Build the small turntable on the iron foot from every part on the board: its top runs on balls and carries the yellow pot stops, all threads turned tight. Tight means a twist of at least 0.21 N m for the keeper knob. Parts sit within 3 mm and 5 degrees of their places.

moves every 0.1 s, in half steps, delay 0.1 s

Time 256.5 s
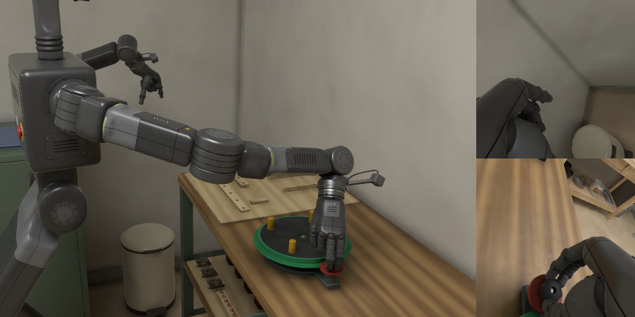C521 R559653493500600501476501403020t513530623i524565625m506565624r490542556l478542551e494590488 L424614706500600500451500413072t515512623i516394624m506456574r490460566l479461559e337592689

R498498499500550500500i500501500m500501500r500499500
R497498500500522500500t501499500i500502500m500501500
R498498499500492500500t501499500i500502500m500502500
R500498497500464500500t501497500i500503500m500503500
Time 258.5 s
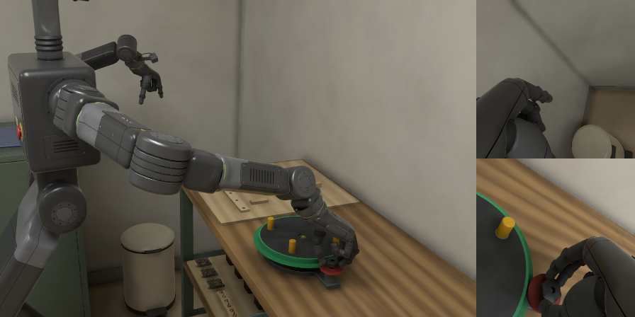C521 R559653493500600500600500510024t516528624i524566625m506566624r490540566l479539559e470581452 L424614705500600500451500413072t515512623i516394624m506456574r490460566l479461559e337592688

R503498500500574500500t502532487i498484495m499485494r500500497
R503498500500592500500r500500497l501501498e536508535
R504498498500600500500r500500497l500500498
R504498498500604500500r500500497l500500498
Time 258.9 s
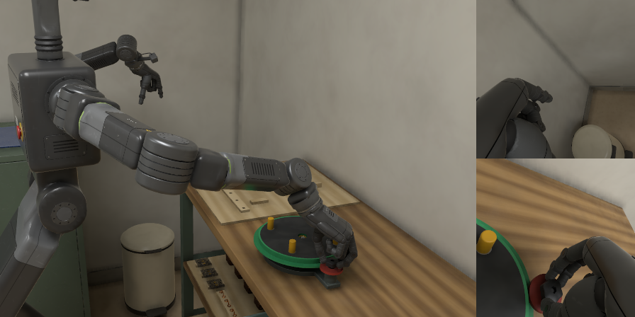C521 R559653493500600500595500468020t515530624i524564625m506566624r490540562l479540556e474582455 L424614705500600500451500413072t515512623i516394624m506456574r490460566l479461559e337592688

R501498498499604502500
R500498497499604502500t505532486r500501497l500501498e557512576
R500498497499604502500
R500498497497602500500
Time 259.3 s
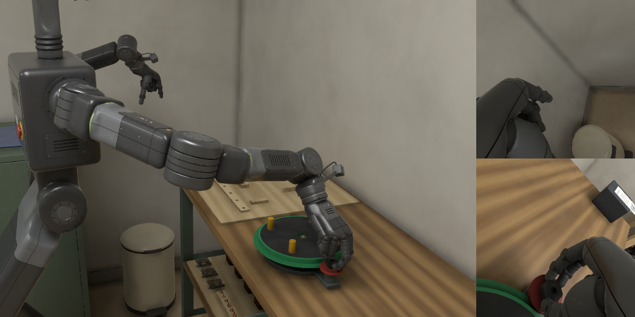C521 R559653493500600501550501414020t514530624i524564625m506565624r490540559l479540554e485585468 L424614706500600500451500413072t515512623i516394624m506456574r490460566l479461559e337592688

R500498497499602502500t503525491i498489497m500489496l500500499
R497498497500586500500t501509498i499496499m500496499l501500500
R497498497500566500500t500499500i500501500m500500499r500500501l500500501
R496498499500538500500t500499500m500501500
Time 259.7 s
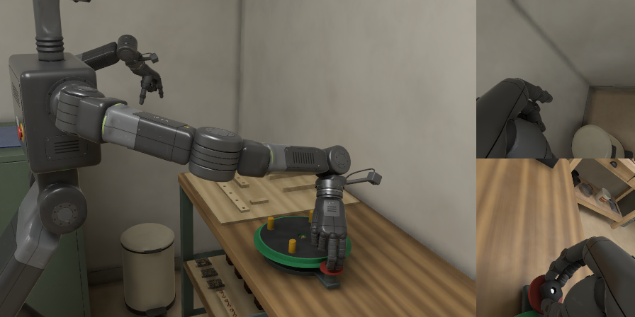C521 R559653493500600500485500401021t514529624i524564625m506566625r490541557l479541552e493588485 L424614706500600500451500413072t515512623i516394624m506456574r490460566l479461559e337592689

R496498499500510500500t501499500i500502500m500502500
R498498499500462500500t501499500i500502500m500502500
R500498497500422500500t501495500i500505500m500504500r500500501l500499501
R498498499500400500500t500495500i500505500r500499504l500500502
